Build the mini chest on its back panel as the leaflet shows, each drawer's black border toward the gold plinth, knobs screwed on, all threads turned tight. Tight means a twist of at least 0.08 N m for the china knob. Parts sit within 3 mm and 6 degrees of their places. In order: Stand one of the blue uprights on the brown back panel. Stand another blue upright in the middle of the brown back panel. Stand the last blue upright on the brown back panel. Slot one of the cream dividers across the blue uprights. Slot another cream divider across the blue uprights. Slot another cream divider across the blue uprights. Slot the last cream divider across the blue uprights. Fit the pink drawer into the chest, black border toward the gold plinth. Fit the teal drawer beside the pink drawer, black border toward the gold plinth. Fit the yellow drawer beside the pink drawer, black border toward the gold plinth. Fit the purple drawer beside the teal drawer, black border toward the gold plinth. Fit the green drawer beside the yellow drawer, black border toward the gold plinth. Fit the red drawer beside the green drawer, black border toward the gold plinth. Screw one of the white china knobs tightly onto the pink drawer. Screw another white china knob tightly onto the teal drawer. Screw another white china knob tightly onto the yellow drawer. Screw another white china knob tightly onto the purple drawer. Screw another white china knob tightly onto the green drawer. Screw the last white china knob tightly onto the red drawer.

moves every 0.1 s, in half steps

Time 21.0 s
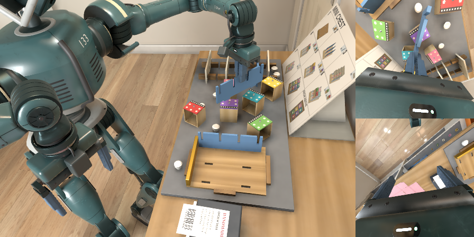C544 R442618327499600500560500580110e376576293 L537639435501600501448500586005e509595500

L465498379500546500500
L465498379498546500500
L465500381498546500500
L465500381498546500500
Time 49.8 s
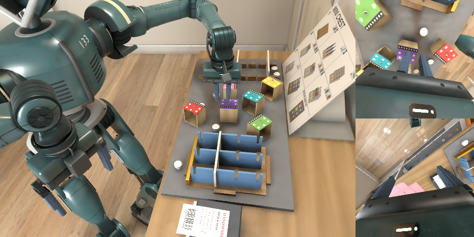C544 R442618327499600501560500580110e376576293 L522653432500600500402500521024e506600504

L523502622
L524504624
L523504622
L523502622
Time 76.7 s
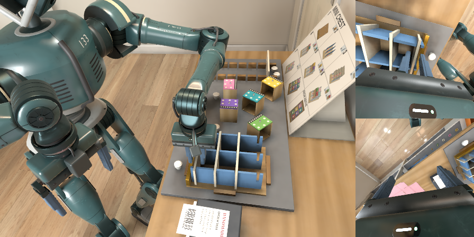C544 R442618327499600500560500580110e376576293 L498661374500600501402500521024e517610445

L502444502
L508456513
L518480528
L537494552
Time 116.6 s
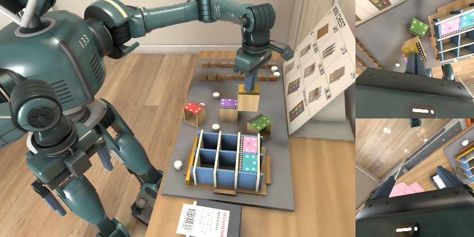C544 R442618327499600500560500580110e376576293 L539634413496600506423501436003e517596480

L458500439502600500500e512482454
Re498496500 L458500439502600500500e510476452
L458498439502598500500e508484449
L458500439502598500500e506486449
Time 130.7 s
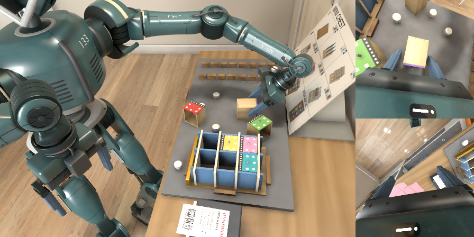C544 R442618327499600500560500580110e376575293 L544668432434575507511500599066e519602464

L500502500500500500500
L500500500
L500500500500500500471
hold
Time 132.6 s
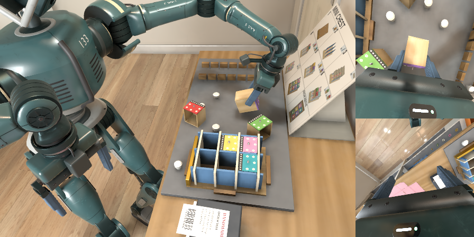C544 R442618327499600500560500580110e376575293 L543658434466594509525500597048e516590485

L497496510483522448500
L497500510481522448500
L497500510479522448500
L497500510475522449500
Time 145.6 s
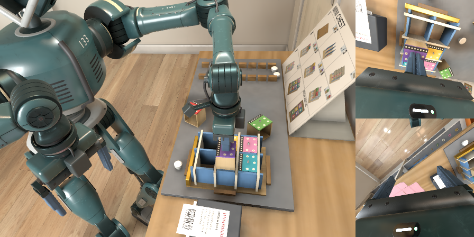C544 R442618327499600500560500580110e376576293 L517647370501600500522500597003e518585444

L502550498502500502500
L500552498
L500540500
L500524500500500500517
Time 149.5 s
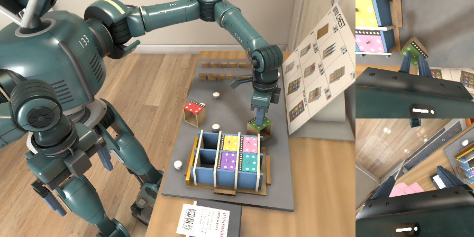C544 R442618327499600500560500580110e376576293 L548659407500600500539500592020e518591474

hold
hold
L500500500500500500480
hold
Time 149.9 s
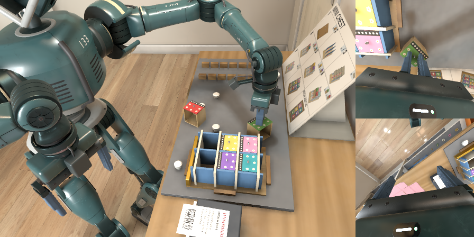C544 R442618327499600500560500580110e376576293 L548660407500600500539500592012e519592474

hold
hold
hold
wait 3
L500490500
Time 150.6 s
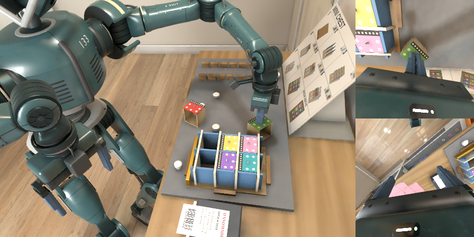C544 R442618327499600500560500580110e376576293 L548660407500600500539500592003e519592474

L500474500
L500444500
L498418500
L498404500
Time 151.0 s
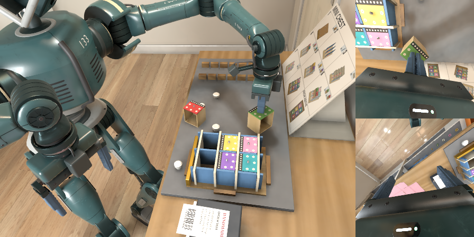C544 R442618327499600500560500580110e376576293 L548646407500600500539500592003e518588475

L498408500e496460499
L494436497500496500500
L481464490500488498500
L453486480500474498500
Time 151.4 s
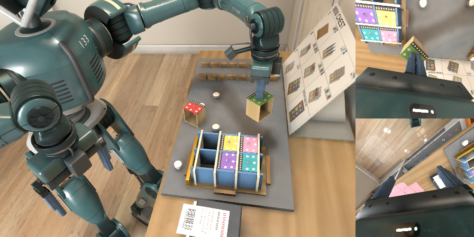C544 R442618327499600500560500580110e376576293 L544634405501600500533500594003e517582475

L427496467499462496500
L404500458499450494500
L391500453501442494500
L389502452501440496500
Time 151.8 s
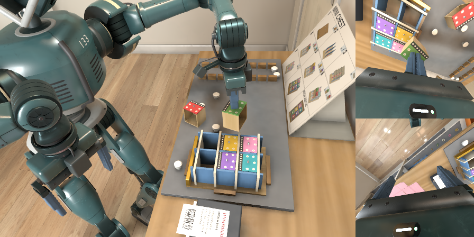C544 R442618327499600500560500580110e376576293 L526633397505600501500499600003e518580471

L396502455501444496500e501476443
L415504464501454496500e500480450
L438508476500466498500e499490460
L466520486500482500500e499498476
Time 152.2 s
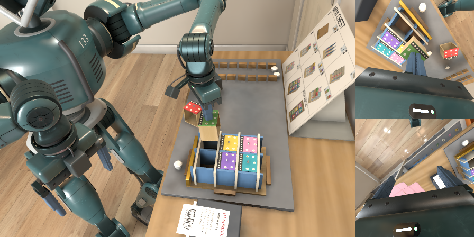C544 R442618327499600500560500580110e376575293 L507635389508600504465499594003e518576460

L489528495500492500500
L498524498
L500516500
hold
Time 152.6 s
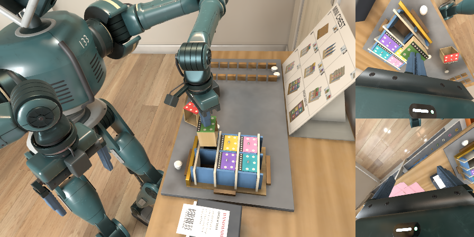C544 R442618327499600500560500580110e376576293 L506639388508600504463499593003e518577458

hold
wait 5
L500502500500502500500
L500504500500504500500
L500506500
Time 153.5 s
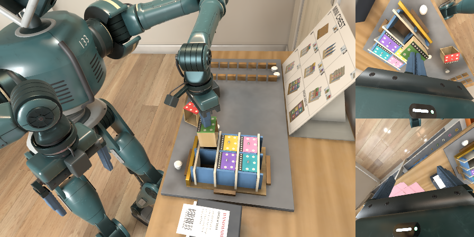C544 R442618327499600500560500580110e376576293 L506640388508600504465499594003e518578458

L502504500500502500500
L502504500500502500500
L500504500
L498506498
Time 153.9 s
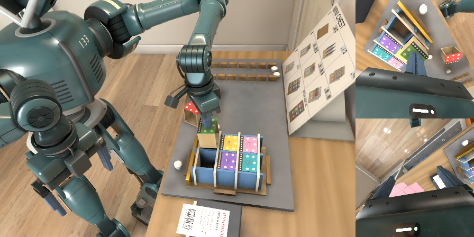C544 R442618327499600500560500580110e376576293 L506641388508600504466499594003e518578458

L496506499
L498506498
L500508500
L504508501499500504500
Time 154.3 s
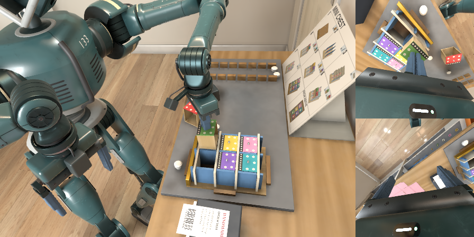C544 R442618327499600500560500580110e376576293 L506642388508600504466499594003e518579458

L506508503495500509500
hold
L502502500498500502500
hold
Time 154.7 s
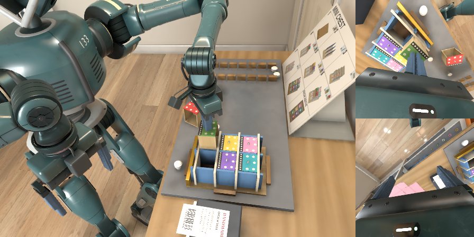C544 R442618327499600500560500580110e376576293 L507644388504600502466499594003e519580460

hold
L502504502500500502500
L502512502499500504500
L502528502497500506500
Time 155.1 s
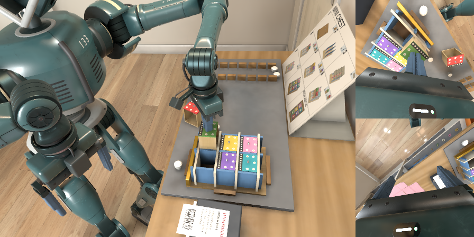C544 R442618327499600500560500580110e376576293 L507645388502600502466499594003e519581460

L504542501497500506500
L504550501
L500552502
L498540500
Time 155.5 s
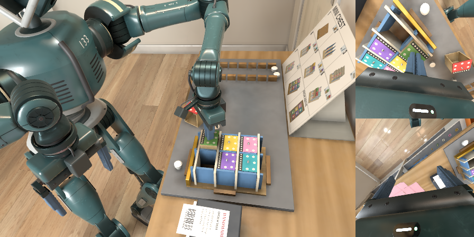C544 R442618327499600500560500580110e376576293 L508655389499600500466499594003e519587461

L500524500500500500517
L500512500
hold
hold
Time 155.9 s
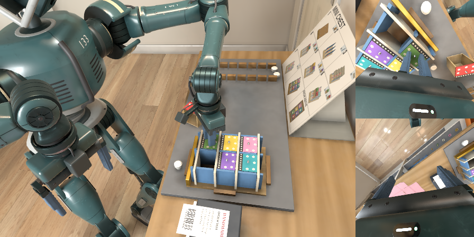C544 R442618327499600500560500580110e376576293 L508658389499600500466500594020e520588461

hold
hold
L500490500
L500478502
L498464502
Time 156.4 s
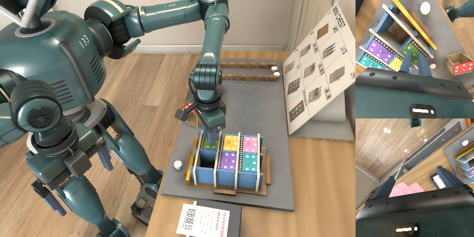C544 R442618327499600500560500580110e376576293 L508655389499600500466499594020e519587461

L497462508500502500500
L495474527500510500500
L490490552500518500500e494488551
L484498579500528500500e490494578
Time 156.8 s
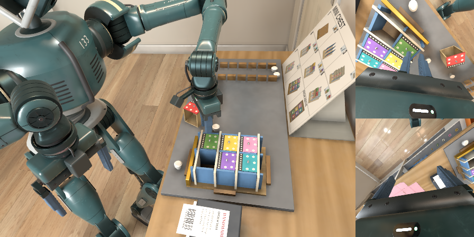C544 R442618327499600500560500580110e376576293 L506650397499600500475500597020e519584467

L479500601500536500500
L476500614500540500500
L476502614500540500500
L479504601502536500500
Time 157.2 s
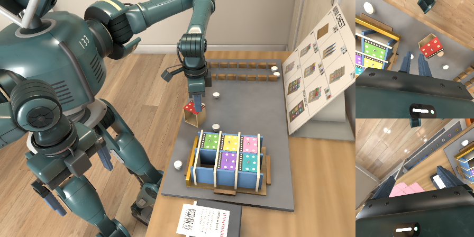C544 R442618327499600500560500580110e376576293 L500650421500600499505501600020e512587492

L482506583502530500500
L489512556502520500500
L494518531502510500500
L497516510
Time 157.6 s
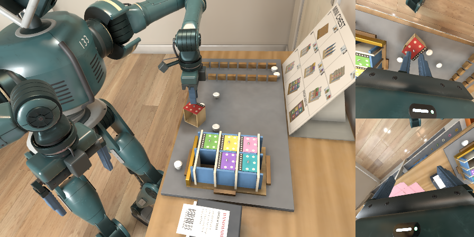C544 R442618327499600500560500580110e376576293 L498653431500600500517500598020e505591505

L500510502
L500506500
L500502500
hold
hold
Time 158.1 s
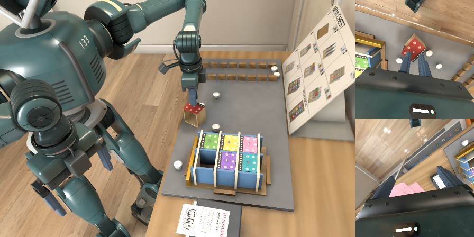C544 R442618327499600500560500580110e376576293 L498654431500600500517500598020e505591505

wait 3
L498500498
L494502497
L496514497
L498524498
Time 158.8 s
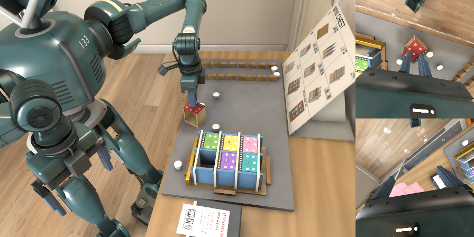C544 R442618327499600500560500580110e376576293 L497656431500600501517499599020e506592504

L500524498
L500518500
hold
L500502500
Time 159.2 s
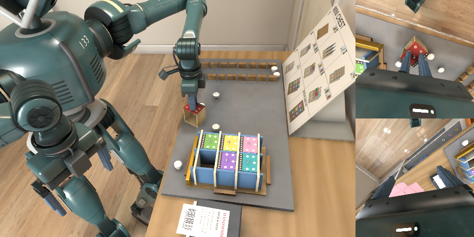C544 R442618327499600500560500580110e376576293 L497659431500600501517499599020e506593504

hold
L500500500500500500480
L500500500
hold
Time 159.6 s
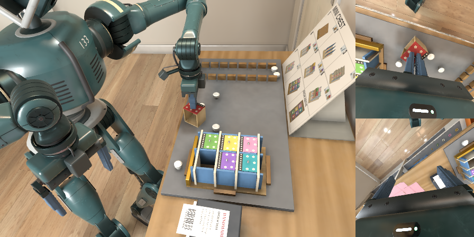C544 R442618327499600500560500580110e376576293 L497659431500600501517499598004e506593504

hold
hold
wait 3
L500492500
L500478500
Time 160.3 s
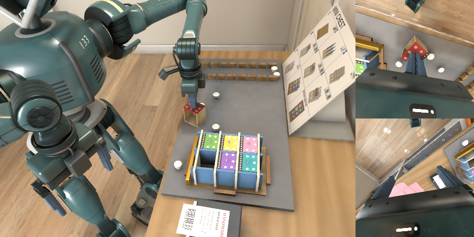C544 R442618327499600500560500580110e376576293 L497659431500600501517499599003e506593504

L500448500e495480509
L500422500
L498410500
L498412500
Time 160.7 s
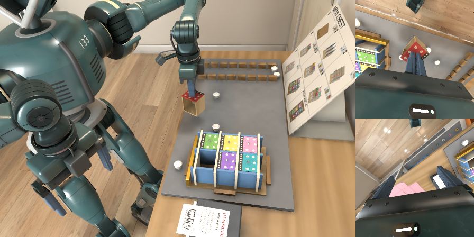C544 R442618327499600500560500580110e376576293 L497644431500600500517500598003e505588505

L499434496500496502500
L500460488500488502500
L504482467500466502500
L505494447498444502500
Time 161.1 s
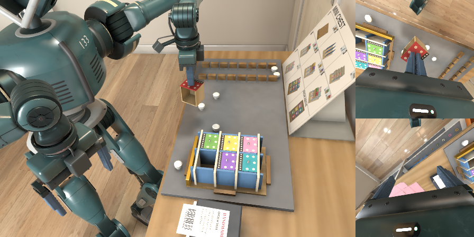C544 R442618327499600500560500580110e376576293 L497634427499600500505500600003e507584501

L507500427498426502500e534470433
L507500412496412502500
L508500406496404502500
L508502406494402503500
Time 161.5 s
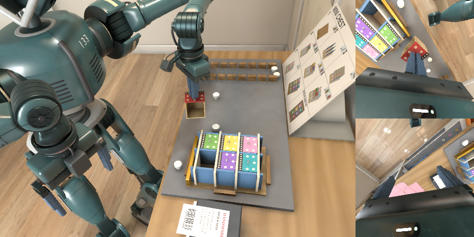C544 R442618327499600500560500580110e376575293 L499634410498600498445501583003e514579484

L508500404494402501500e518478417
L508498404494402501500e509472414
L510500406494404499500
L511500408494406499500
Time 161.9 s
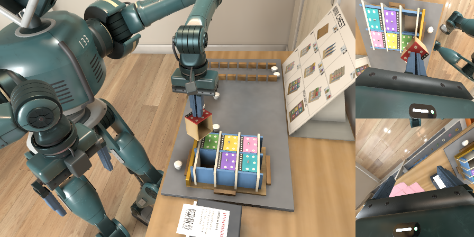C544 R442618327499600500560500580110e376576293 L501634391500600494406502533003e517574465

L510502418494416499500
L508504434496430499500
L507512459498454498500
L503520479498476498500
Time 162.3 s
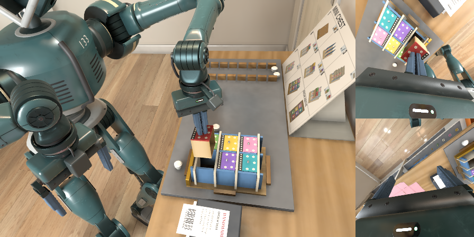C544 R442618327499600500560500580110e376576293 L503635375505600493404503474003e516572451

L501522492
L500522498500498500500
L500516500
L500508500
